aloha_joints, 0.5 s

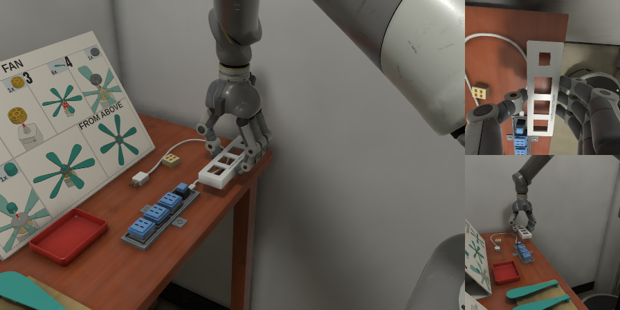R joints 7 56 -36 85 22 61 100, 601 -308 57, 0 2 -100, -99 -16 0, 48, tips 0 -37 175, 30 35 178, 0 34 178, -30 34 178. Torso joints 778. Camera 151 319 547, 49 -69 -54, -81 -59 2
[0.115, 0.971, -0.621, 1.491, 0.383, 1.069, 1.737, 0.31, 0.000, -0.037, 0.175, 0.030, 0.035, 0.178, 0.000, 0.034, 0.178, -0.030, 0.034, 0.178, 0.778]

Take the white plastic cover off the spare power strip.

[0.155, 1.039, -0.605, 1.455, 0.430, 1.017, 1.734, 0.21, 0.000, -0.009, 0.166, 0.030, 0.019, 0.174, 0.000, 0.019, 0.174, -0.030, 0.019, 0.174, 0.778]
